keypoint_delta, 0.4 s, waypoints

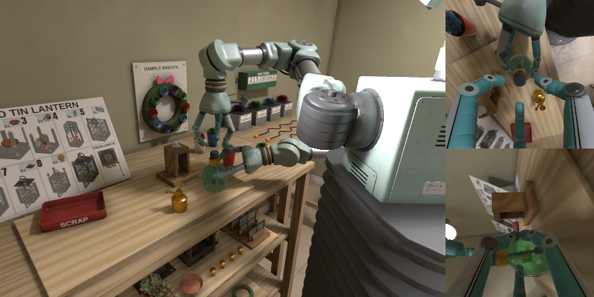R -12 374 792, -98 21 -2, 19 85 -50, 49, tips 0 -8 147, 9 3 147, -69 39 148. L -18 274 756, 0 100 0, 78 0 -62, 58, tips 0 37 146, 32 -18 146, -32 -18 147. Base. Camera 450, 1 37 93, 100 -2 0

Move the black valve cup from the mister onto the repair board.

R500500500503514493497488508t500501500i487506495m517491505 L500528501490500509511500492t500494501i494503501m508505500 B500500500
